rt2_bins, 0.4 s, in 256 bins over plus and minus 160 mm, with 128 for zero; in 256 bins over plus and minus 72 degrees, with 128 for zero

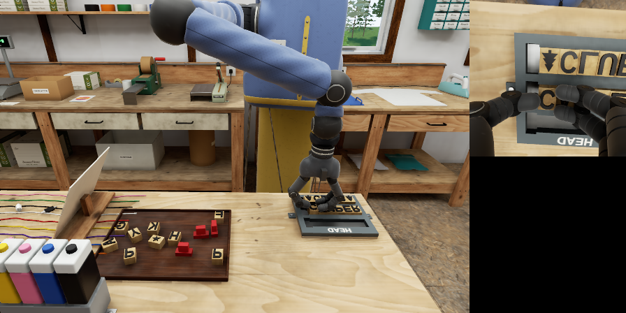R 614 141 34, -1 -1 -100, -24 97 -1, 18, tips 0 -22 159, 15 19 160, -15 19 160. Base. Camera 1360 93 554, -87 -23 -44, -25 97 0

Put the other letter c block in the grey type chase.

0 129 128 128 128 128 128 220 128 121 131 128 133 130 128 133 130 128 128 128
